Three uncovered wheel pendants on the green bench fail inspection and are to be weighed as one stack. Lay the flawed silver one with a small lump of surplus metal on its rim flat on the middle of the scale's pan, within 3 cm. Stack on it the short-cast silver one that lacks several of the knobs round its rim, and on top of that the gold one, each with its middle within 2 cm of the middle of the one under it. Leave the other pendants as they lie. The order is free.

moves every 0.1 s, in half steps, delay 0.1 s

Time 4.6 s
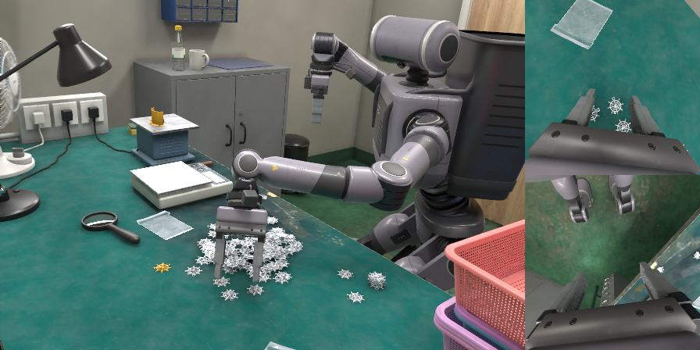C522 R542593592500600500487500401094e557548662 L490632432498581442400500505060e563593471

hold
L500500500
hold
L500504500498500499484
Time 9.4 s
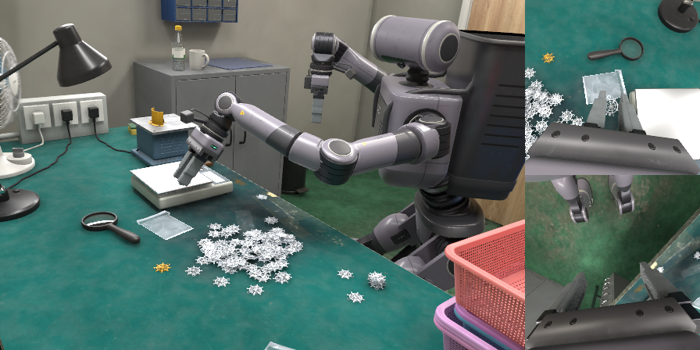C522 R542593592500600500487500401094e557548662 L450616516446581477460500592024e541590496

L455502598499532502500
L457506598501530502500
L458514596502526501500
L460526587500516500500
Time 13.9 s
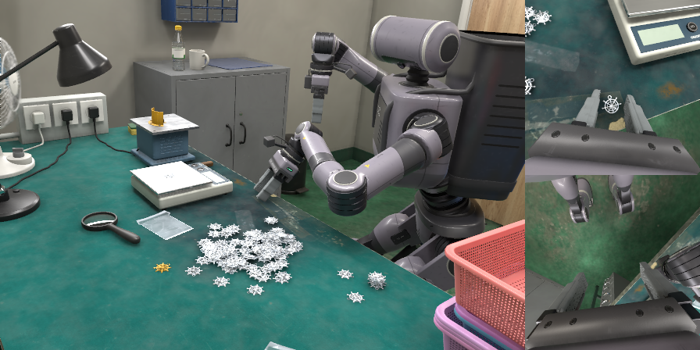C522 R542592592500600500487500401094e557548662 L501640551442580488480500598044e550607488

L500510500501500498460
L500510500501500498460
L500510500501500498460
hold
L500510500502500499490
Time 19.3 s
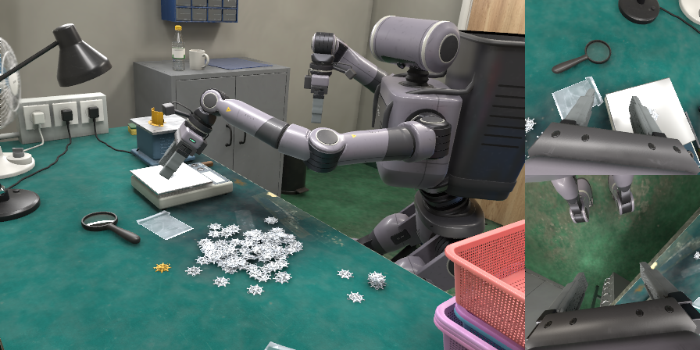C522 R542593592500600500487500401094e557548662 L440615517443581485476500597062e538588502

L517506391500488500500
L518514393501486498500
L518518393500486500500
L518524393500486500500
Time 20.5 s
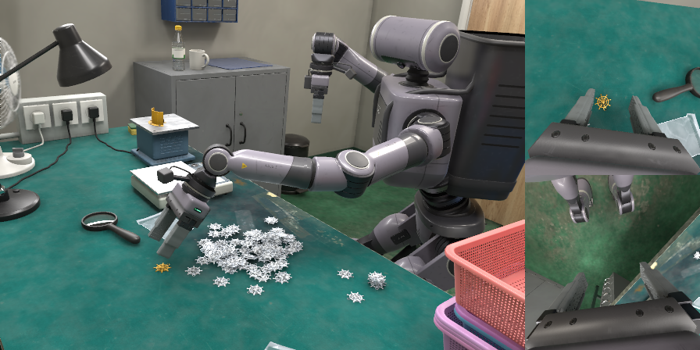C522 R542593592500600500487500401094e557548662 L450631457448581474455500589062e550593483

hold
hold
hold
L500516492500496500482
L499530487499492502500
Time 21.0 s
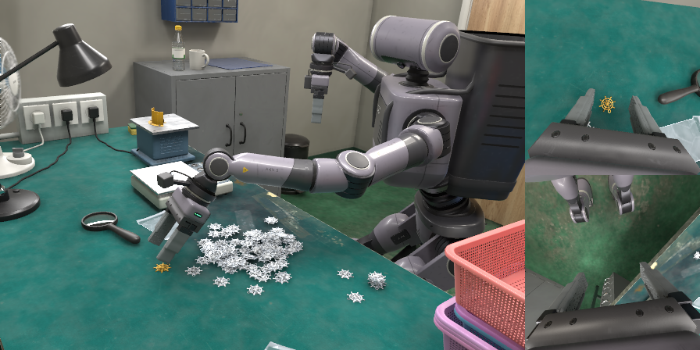C522 R542593592500600500487500401094e557548662 L450632456448581474455500589062e550594483

L498536491500492500500
L499530496
L500524500
L501518498
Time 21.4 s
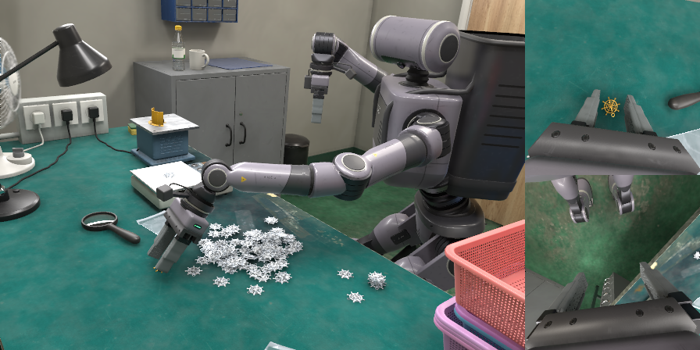C522 R542593592500600500487500401094e557548662 L450639453449581471451500587044e549596485

L500510500
L500510500500500500500
L500512500500500500460
L500512500500500500460
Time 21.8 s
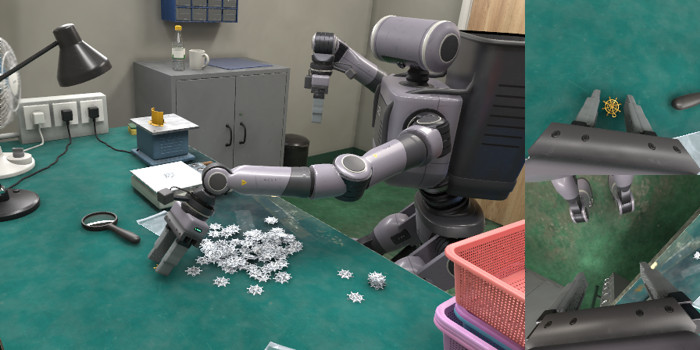C522 R542592592500600500487500401094e557548662 L450640454448580471451500587044e549597484

L500512500501500498460
hold
L500510500502500499500
L493510511504502501476
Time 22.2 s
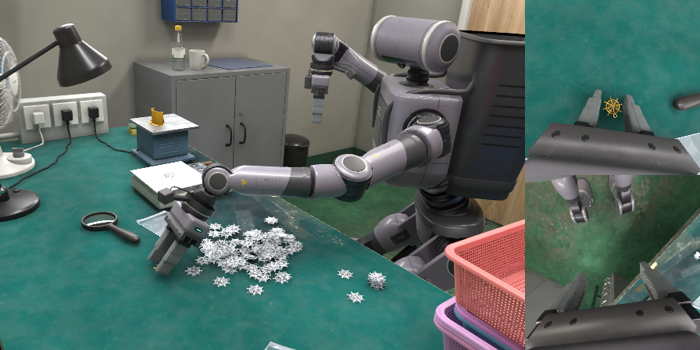C522 R542592592500600500487500401094e557548662 L451640453449580470451501587024e549596485

hold
hold
L499502502
L499486502
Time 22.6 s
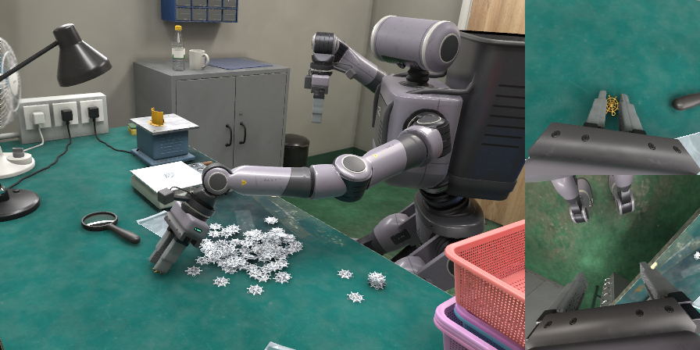C522 R542593592500600500487500401094e557548662 L450640453449580470451501587024e549596485

L500472500
L500464500
L500472500
hold
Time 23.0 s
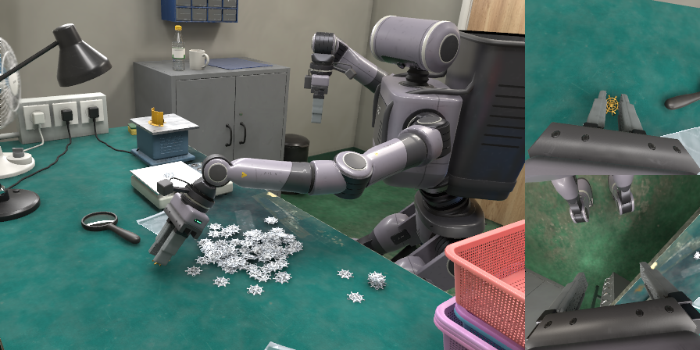C522 R542592592500600500487500401094e557548662 L450634454449581471451500587024e549594484

hold
hold
L497492518
L494482538
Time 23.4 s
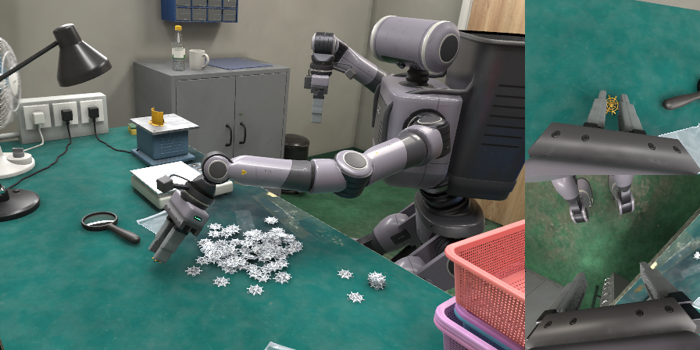C522 R542593592500600500487500401094e557548662 L450633455449581471451500587024e549594484

L490470561500504500500
L487462581501508498500e494484507
L485456593501510498500
L484456597500512500500
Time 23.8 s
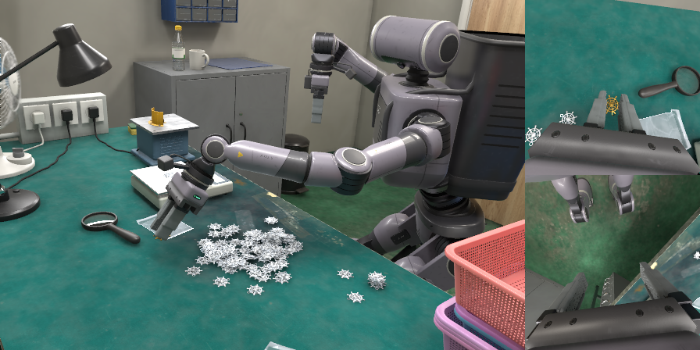C522 R542593592500600500487500401094e557548662 L448627468448581473454501589024e548592485

L484458599500514500500
L481460601500514500500
L480466604500516500500
L482474605500516500500
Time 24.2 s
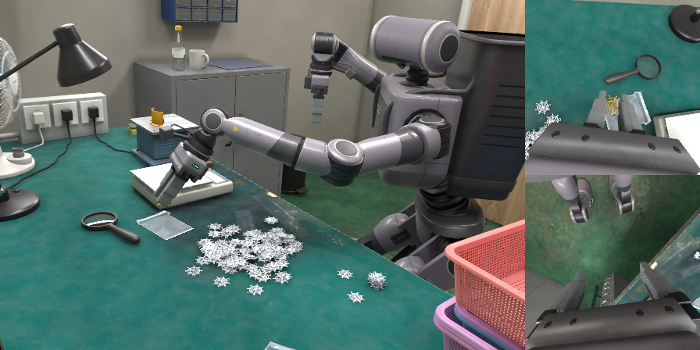C522 R542593592500600500487500401094e557548662 L444617493445581479465500594024e543589492

L482482607500516500500
L481486609502516501500
L481494609502514501500
L482500607500514500500
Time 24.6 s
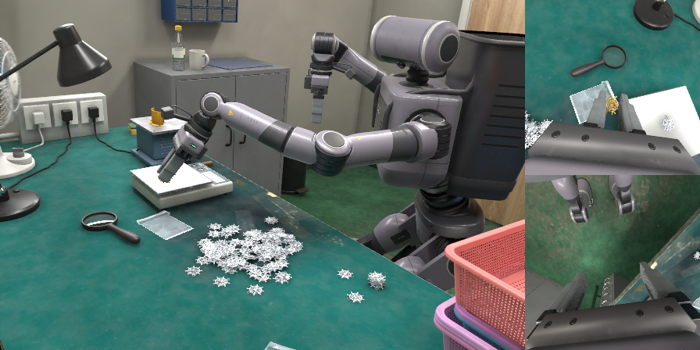C522 R542593592500600500487500401094e557548662 L440614517443581486476500597024e538587502

L482506607500512500500
L482510607500510500500
L484522599500508500500
L486532585500506500500
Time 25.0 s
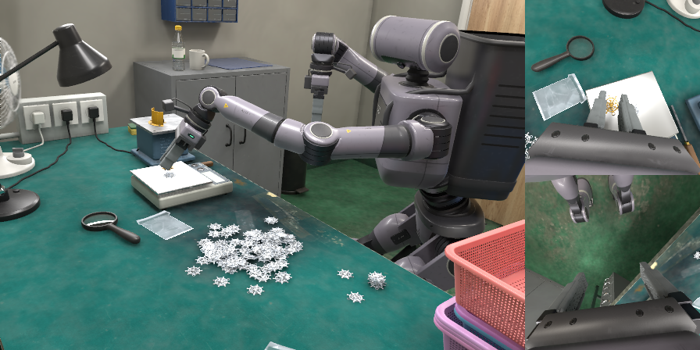C522 R542593592500600500487500401094e557548661 L437615537442581490483500599024e534587514

L491536558
L494532531
L496526514
L498518506
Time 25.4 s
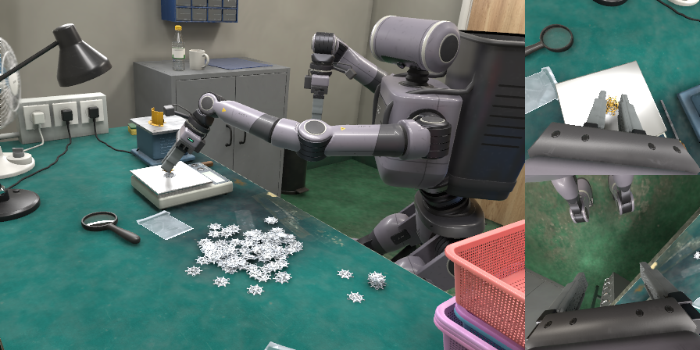C522 R542593592500600500487500401094e557548662 L435623548442581491485500599024e533589525

hold
L500502500
hold
hold
L500500500500500500520
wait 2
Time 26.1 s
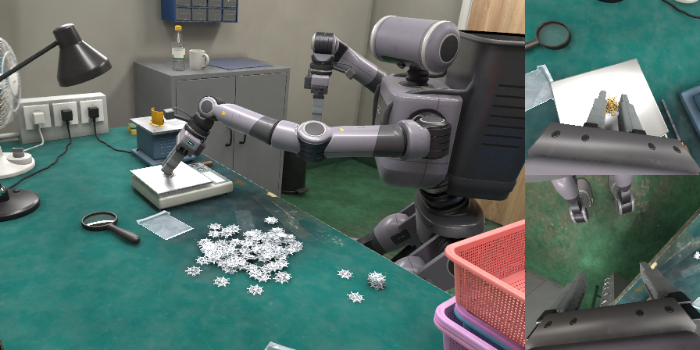C522 R542593592500600500487500401094e557548662 L435624548442581491485500599024e533589525

hold
L500498500
L500484500
L504464499
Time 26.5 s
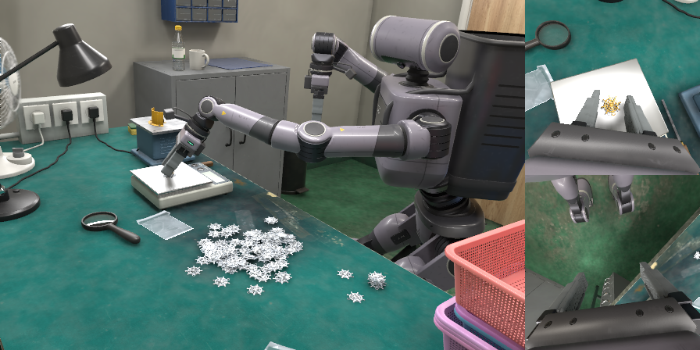C522 R542593592500600500487500401094e557548662 L435624548442581491485500599044e533589525

L514442502
L526430503e501472471
L542432507e505476460
L552444508
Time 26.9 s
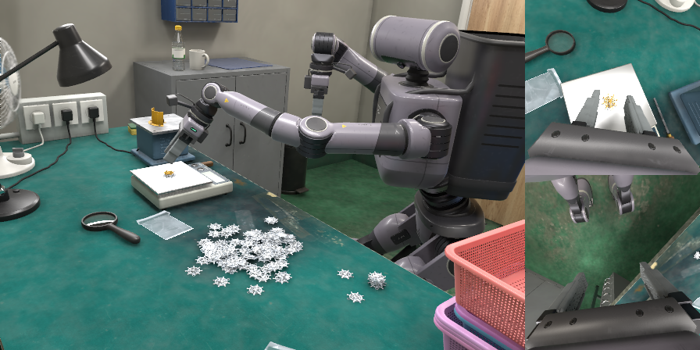C522 R542592592500600500487500401094e557548662 L439611549442581491485500599044e533584520

L544460507
L530474504
L514488502
L504496501
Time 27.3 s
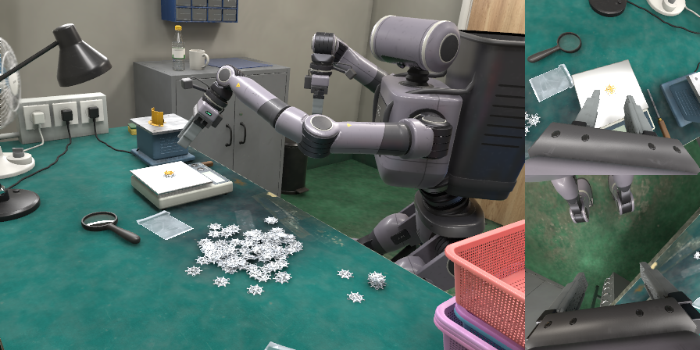C522 R542593592500600500487500401094e557548662 L447603550442581491485500599044e534583515

hold
hold
L500500500
hold
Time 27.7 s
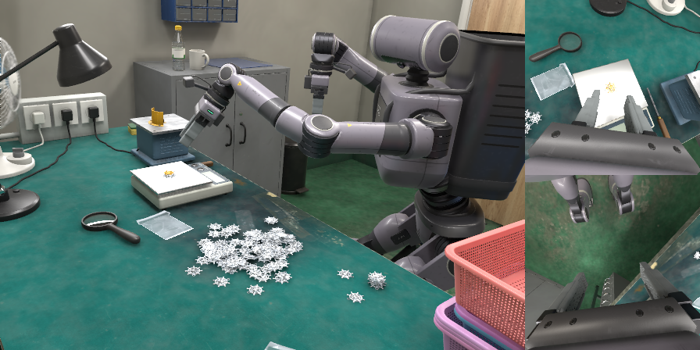C522 R542593592500600500487500401094e557548662 L447603550442581491485500599044e534583515

hold
hold
hold
hold
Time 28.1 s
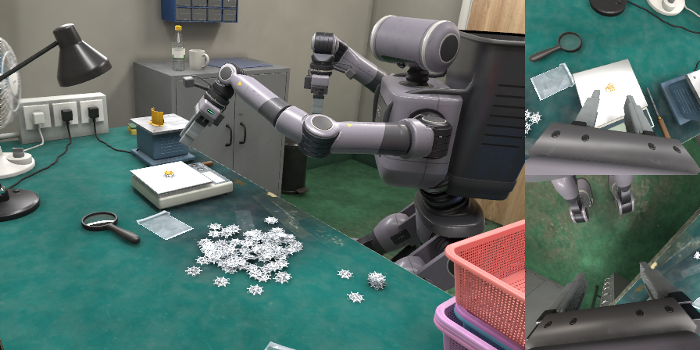C522 R542593592500600500487500401094e557548662 L447603550442581491485500599044e534583515

done
